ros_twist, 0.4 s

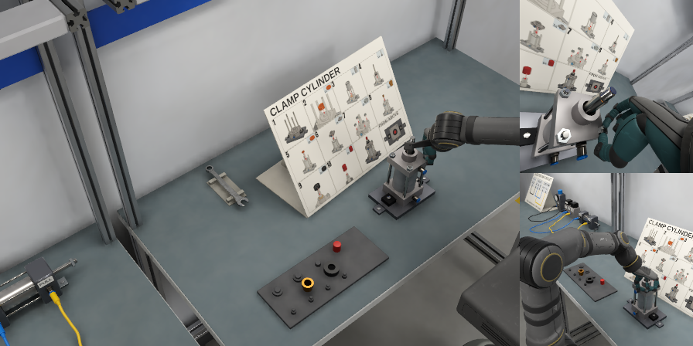R 429 50 139, 0 0 -100, 70 -71 -1, 3, tips 13 27 91, 17 48 92, 6 38 60. Base. Camera -191 990 1220, 56 -40 -72, -61 -79 -3

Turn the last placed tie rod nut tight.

twist: {linear: {x: 0.000, y: 0.000, z: 0.000}, angular: {x: 0.00, y: 0.00, z: 0.00}}
gripper: {position: 0.006}
thumb: {thumb_x: 0.001, thumb_y: -0.020, thumb_z: 0.007}
index: {index_x: -0.005, index_y: 0.021, index_z: 0.005}
middle: {middle_x: 0.000, middle_y: 0.000, middle_z: 0.000}
cmd_vel: {linear: {x: 0.000, y: 0.000}, angular: {z: 0.000}}
